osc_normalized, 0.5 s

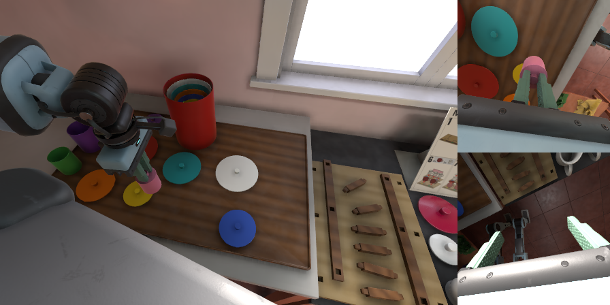R 328 -302 317, 0 0 -100, 1 -100 0, 110. L 356 307 146, 1 -1 -100, -95 -30 0, 14. Base. Head 24 52. Camera 201 31 542, 56 25 -79, 41 -91 0

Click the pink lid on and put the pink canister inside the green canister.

[0.000, 0.000, 0.000, 0.000, 0.000, 0.000, -1.00, -0.052, 0.741, 0.094, 0.007, 0.011, 0.302, 0.82, 0.000, 0.000, 0.000, 0.000, 0.000]
